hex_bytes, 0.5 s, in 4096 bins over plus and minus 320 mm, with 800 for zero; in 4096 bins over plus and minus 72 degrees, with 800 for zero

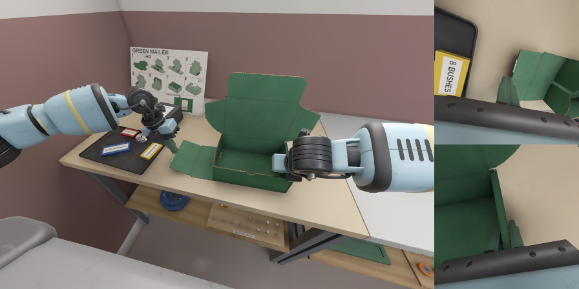R 229 411 289, 17 88 45, 98 -9 -18, 14. L -162 402 375, 29 96 -5, 94 -29 -18, 0. Base. Head 12 45. Camera 435, 0 71 71, 100 0 0

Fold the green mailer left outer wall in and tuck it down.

800800800800800800E338038D87CE5CF805803FFF8007FF7FE800800
